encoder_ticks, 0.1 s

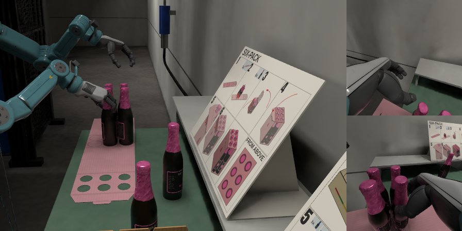R joints 43 -2 -56 92 -11 -81 105, 550 76 154, 35 52 -78, 83 -56 0, 35, tips 14 20 124, 21 69 125, 4 72 125. L joints 52 32 -31 109 21 -86 91, 616 203 292, 43 -47 -77, -74 -67 0, 56, tips 15 -11 124, 21 -82 126, 4 -82 126. Torso joints 310. Base. Camera 646 -1143 540, 11 94 -33, 99 -12 2
2537,2031,1413,3094,1923,1131,3246,35,14,20,124,21,69,125,4,72,125,2640,2411,1696,3292,2291,1067,3088,56,15,-11,124,21,-82,126,4,-82,126,310,0,0,2048

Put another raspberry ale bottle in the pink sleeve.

2540,2030,1416,3103,1924,1124,3242,20,17,50,115,20,51,120,4,61,122,2639,2411,1696,3293,2291,1067,3089,56,15,-11,124,21,-82,126,4,-82,126,311,0,0,2048
